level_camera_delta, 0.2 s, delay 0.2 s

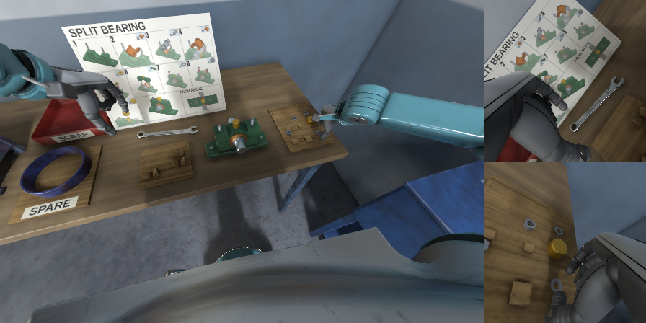R 277 430 396, 0 100 0, 22 0 98, 17, tips 17 24 106, 17 70 107, 6 44 74. L -293 269 288, 0 100 0, -1 0 -100, 40, tips 16 -9 124, 15 -84 126, 6 -43 74. Base. Camera 449, 0 85 53, 100 0 0

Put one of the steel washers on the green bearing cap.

R500504500500500500501t500500500i500500500m500500500 L500500500500500500499t500500500i500500500m500500500 B500500500
